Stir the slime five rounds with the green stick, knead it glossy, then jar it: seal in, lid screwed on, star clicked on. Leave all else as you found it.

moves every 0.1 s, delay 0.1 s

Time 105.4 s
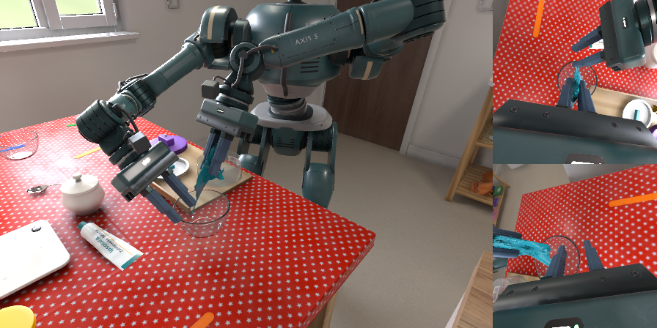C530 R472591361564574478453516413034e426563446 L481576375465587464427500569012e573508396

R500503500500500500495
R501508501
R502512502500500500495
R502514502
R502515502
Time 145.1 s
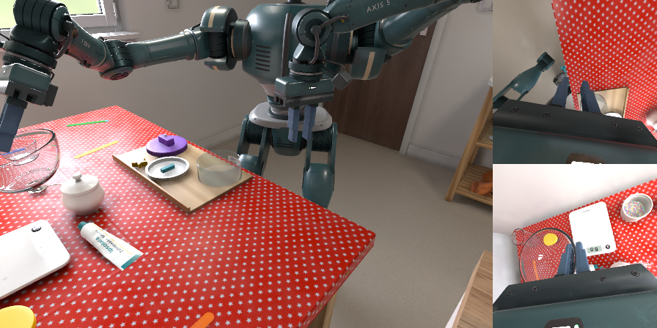C530 R407556354473581448426517565006e414540452 L528569396499600500408499461030e601492403

R541511490498477501500 L502505480499502503500
R545513489498475501500 L502505479499502503500
R545512490498475501500 L502505478499502503500
R544513491498475500500 L502505479499502503500
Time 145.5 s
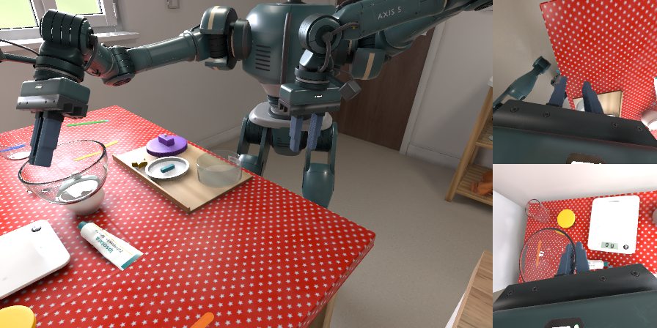C530 R425561350491580440408516535006e415544451 L529571388495600499407495464030e603496401

R544513491498475500500 L502505479498503503500e504506498
R545513491498475500500 L502505478498503503500
R546512491498475500500 L502505478499502503500
R545512491498475500500 L502505478499502502500
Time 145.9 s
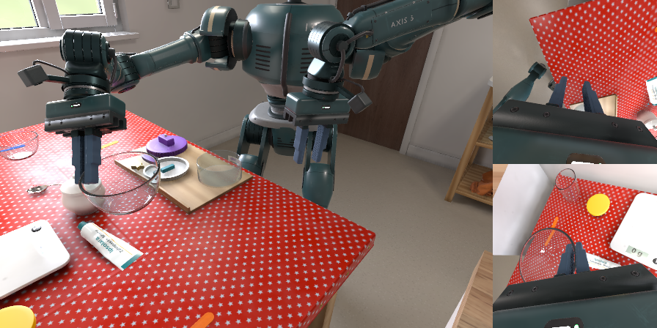C530 R443567346514578439401516499006e418548448 L530573379491600497406490468030e605500400

R544513492498475500500 L502504479498502502500
R544514493498476499500 L502505479499502503500
R544514494498476499500 L502505479499502503500
R543514495498477499500 L502504482499502503500e501505498
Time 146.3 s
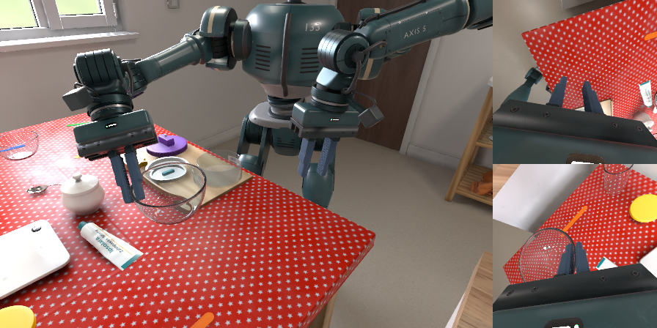C530 R462573343535576446408516463006e425552442 L531575369487599496405486471030e606504399

R540514497498479499500 L501503487
R538516499498481500500 L500501493499501501500
R537518500499482500500 L500501498
R537519501499483499500
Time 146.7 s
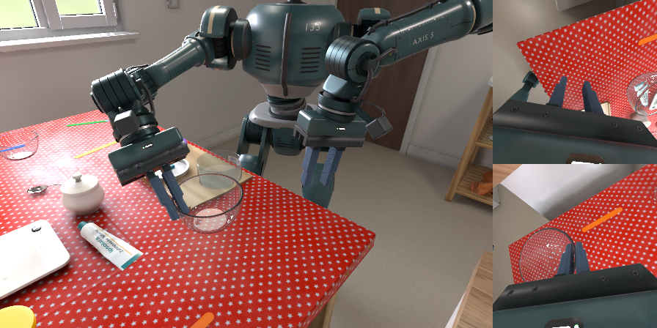C530 R479580342550575457423515438006e433555437 L531576366485599496405484473030e606505398

R535519502499484499500
R534519503500485499500
R534520503500486499500
R534520503499486499500
